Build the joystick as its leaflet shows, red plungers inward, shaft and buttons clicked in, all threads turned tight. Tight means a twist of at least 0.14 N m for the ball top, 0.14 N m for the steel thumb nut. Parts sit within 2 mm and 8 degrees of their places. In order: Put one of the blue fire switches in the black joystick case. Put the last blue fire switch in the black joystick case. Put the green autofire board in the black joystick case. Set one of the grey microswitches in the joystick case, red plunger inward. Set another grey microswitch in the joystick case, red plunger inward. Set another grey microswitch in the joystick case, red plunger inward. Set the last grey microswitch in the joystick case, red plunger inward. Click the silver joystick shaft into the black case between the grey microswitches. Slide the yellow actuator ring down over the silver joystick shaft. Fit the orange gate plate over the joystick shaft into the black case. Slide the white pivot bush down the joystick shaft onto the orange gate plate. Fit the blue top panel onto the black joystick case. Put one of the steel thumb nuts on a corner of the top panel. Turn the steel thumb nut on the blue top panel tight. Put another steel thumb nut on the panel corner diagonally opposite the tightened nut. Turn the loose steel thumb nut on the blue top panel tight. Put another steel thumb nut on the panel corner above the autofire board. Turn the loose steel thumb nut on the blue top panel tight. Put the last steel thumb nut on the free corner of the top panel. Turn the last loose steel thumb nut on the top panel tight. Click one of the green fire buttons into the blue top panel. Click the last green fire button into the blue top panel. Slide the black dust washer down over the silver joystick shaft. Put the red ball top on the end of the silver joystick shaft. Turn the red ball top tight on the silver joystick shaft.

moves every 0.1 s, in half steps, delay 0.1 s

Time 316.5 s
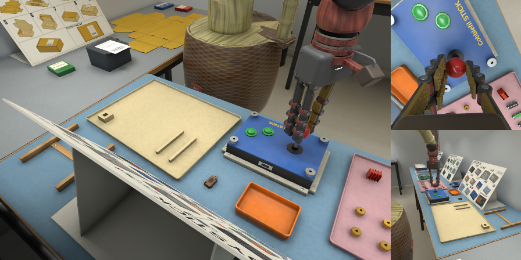C542 R554588351500600500590500543032e539448427

R499498504500404500500
R501498504500378500500
R501496504500374500500
R501496504500374500500
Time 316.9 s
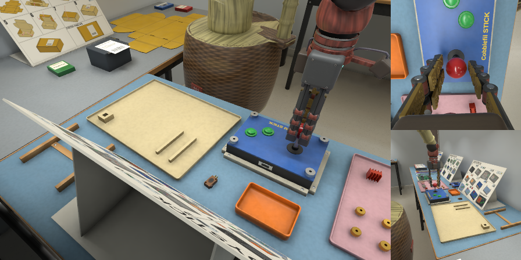C542 R554588350500600501544499590042e539448427

R499496504500374500500
R499496504500374500500
R499496504500374500500
R499496504500372500500
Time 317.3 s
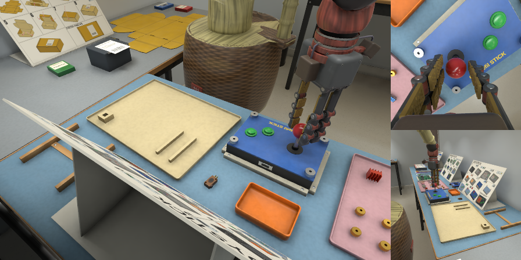C542 R554588351500600501458499591042e539448427

R501496502500372500500
R501496502500374500500
R500498502500374500500
R499498504500374500500
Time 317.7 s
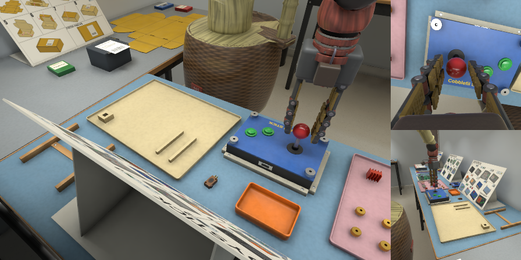C542 R554588351500600501403499524042e539448427

R499496504500374500500
R499496504500374500500
R500496502500374500500
R500496502500374500500
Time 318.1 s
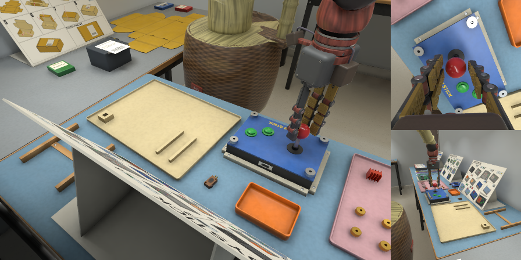C542 R554588351500600501421500439042e539448427

R500496502500372500500
R500496502498372500500
R501496502498374500500
R501496504500374500500
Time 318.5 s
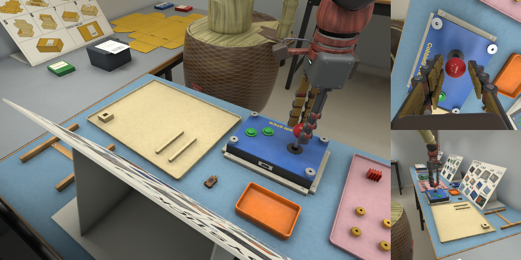C542 R554588350500600500498500400042e539448427

R501498504500374502500
R500498502500374500500
R500496502500374500500
R500496502500374500500
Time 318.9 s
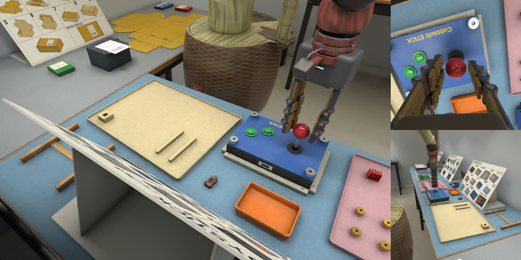C542 R554588351500600500577500436042e539448427

R501496502498382500484
R501496504500428500500
R499496504500476500500
hold
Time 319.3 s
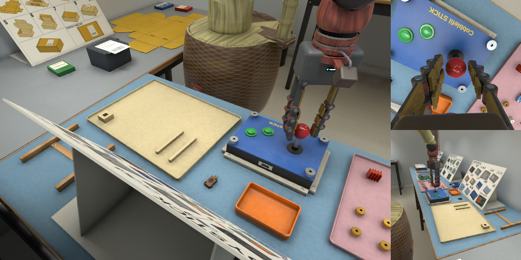C542 R554588351500600500600500496042e539448428

R500496502500510500500
R500496502500552500500
R499496504498596500500
R499496504498622500500
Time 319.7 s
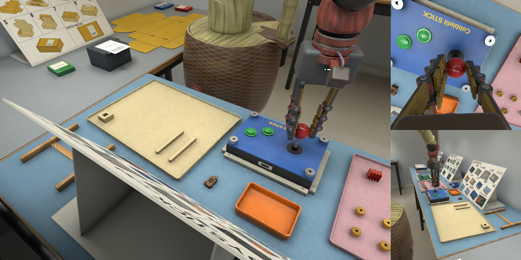C542 R554588350500600500596500473032e539448427

R499496504500626500500
R501496504500626500492
R501496504500626500500
R501496504500626500500
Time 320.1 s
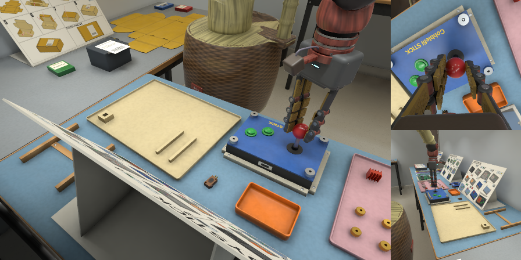C542 R554588351499600500540500408031e539448428

R499496504500628500500
R500496502500628500500
R501496502498626500500
R501496502498626500500
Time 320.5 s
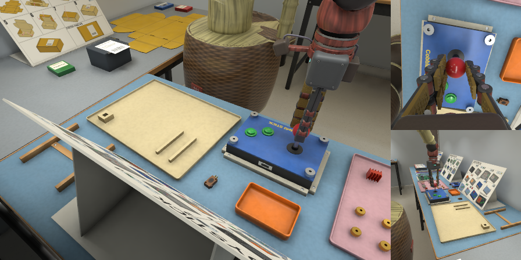C542 R554588351499600501443500418031e539448427

R501496502498626500500
R500496502498628500500
R500496502498628500500
R500496502498626500500
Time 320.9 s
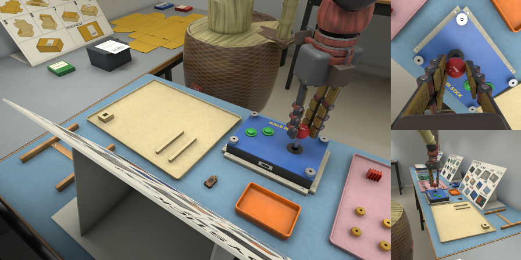C542 R554588351500600501402500482031e539448427

R500496502500626500500
R500496502500626500500
R500496502500628500500
R500496502500628502500
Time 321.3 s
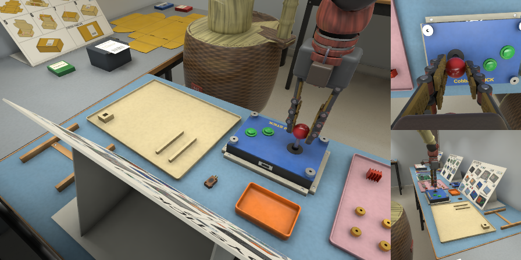C542 R554588351500600501432499573031e539449427

R500496502500626502500
R500498502500626500500
R500498502500626500500
R500498502500626500500
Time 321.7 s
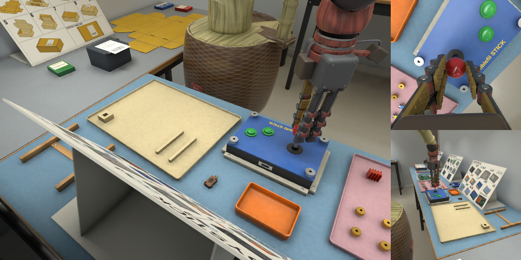C542 R554588351500600501504499600031e539449427

R500498502500626500500
R500498502500626500500
R499498504500618500500
R499498504500578500500
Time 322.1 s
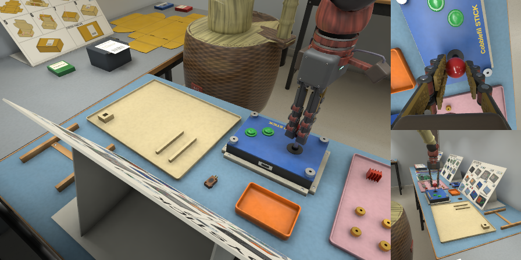C542 R554589350500600500580499560031e538449427

hold
hold
hold
R499496504500496500511
R499496504500494500500
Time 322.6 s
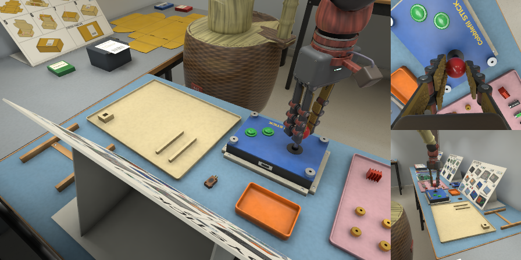C542 R554589350500600500592500540031e538448427

R499496504500494500500
R499496504500488500500
R501496502500450500500
R501496502500406502500
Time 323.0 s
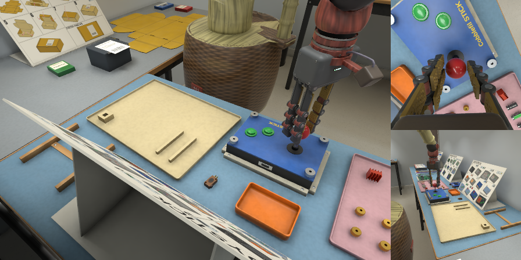C542 R554589351500600500589499545042e538448427

R501496502500378502500
R501496502500374500500
R500496502500374500500
R499496504500374500500
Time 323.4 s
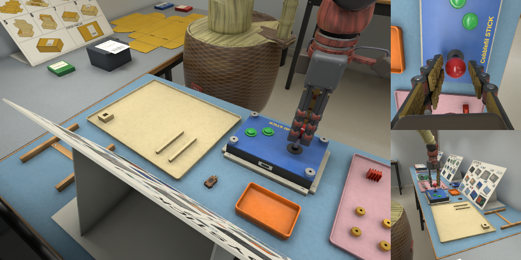C542 R554588351500600500534500594042e539448427

R499496504500372500500
R501496504500372500500
R500498502500374500500
R500498502500374500500
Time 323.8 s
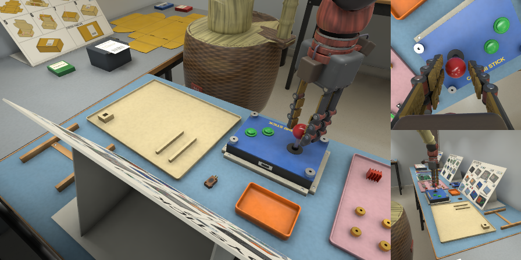C542 R554588351500600500438500579042e539448427

R500496502500374500500
R499496504500380500500
R499496504500412500500
R499496504500448500484
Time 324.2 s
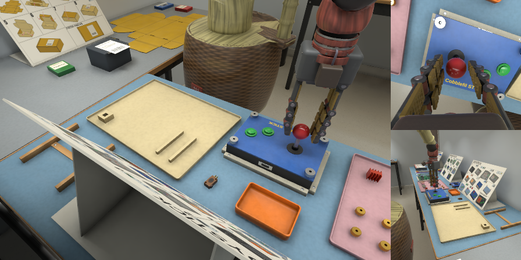C542 R554588351500600500401500514042e539448427

R501496502
R501496502500500500500
hold
R500496502500512500500
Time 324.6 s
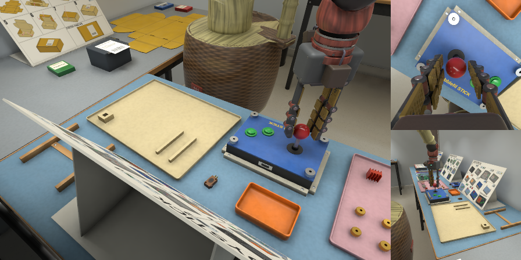C542 R554588351500600501400500492040e539448427

R499498504500550500500
R499498504500596500500
R499498504500620500500
R501498504500626500492
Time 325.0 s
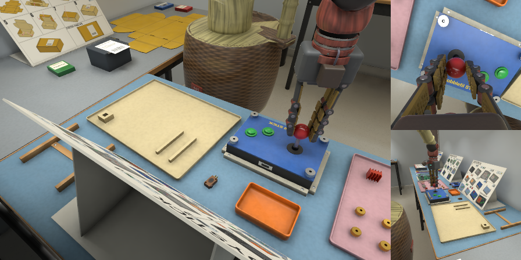C542 R554588351500600501403500526031e539448427

R501498504500628500500
R501498504500628500500
R499498504500626500500
R499498504500626500500
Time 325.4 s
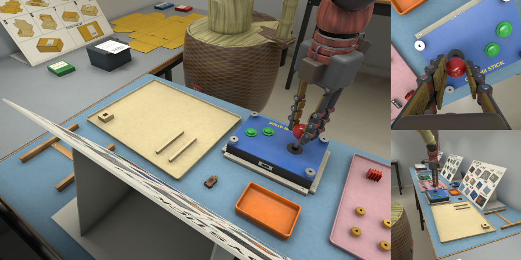C542 R554588351500600500460500592031e539448427

R500498502500626500500
R501498502500626500500
R501498504500620500500
R499498504500610500490
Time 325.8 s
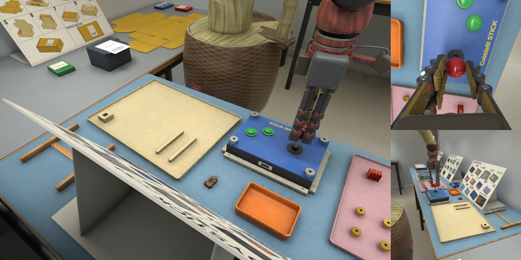C542 R554589350500600500545500590032e539448427

R500498502500572500490
R499496504500532500500
hold
hold
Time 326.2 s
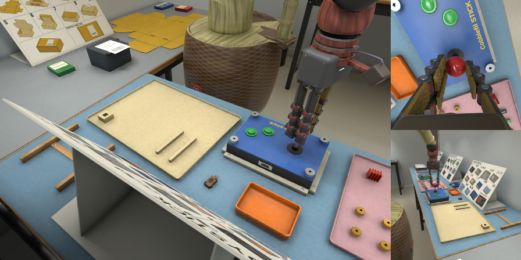C542 R554589350500600500582500557031e539448427

R498496508500504500504
hold
hold
R499496506502504500511
hold
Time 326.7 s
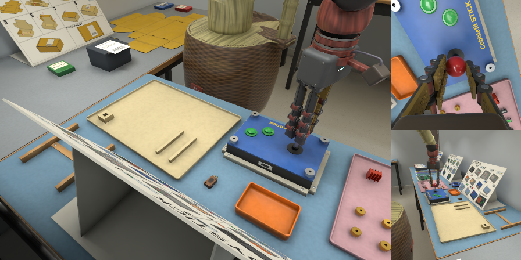C542 R554589350500600500582500557033e539448428

R500496502
hold
hold
hold
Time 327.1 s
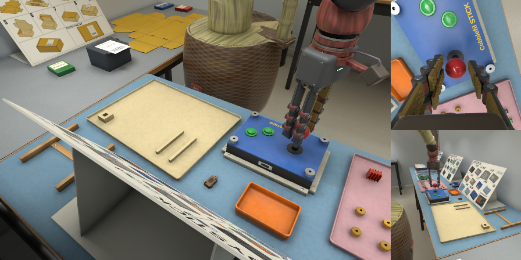C542 R554589351500600501583500555042e539449427

hold
R499478504498500500518
R499458504
R501428502
R501412504
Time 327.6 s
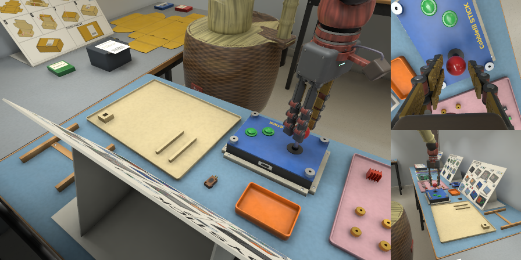C542 R554585350500600500583500555042e538447429

R501398502
R499404504
R500420502
R500444502
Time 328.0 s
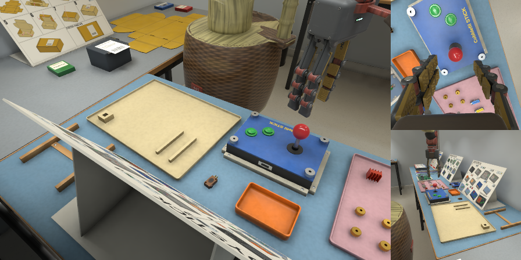C542 R554567351500600499583500555060e536440438

R500470502
hold
hold
R501496502
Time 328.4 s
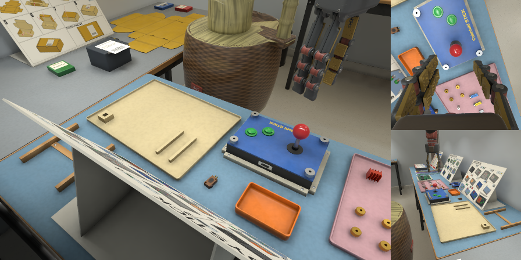C542 R554560351500600500583500555060e536438441

hold
hold
hold
R501496504
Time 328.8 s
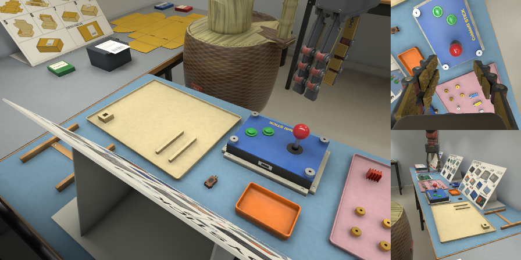C542 R554560351500600500583500555060e536438441

hold
hold
hold
hold
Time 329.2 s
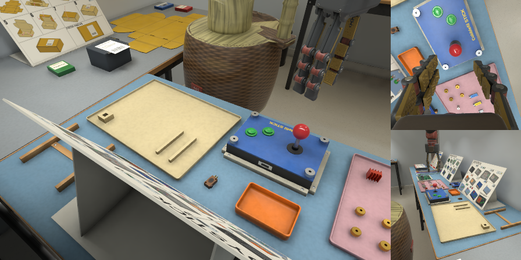C542 R554559351500600500583500555060e536438441

done
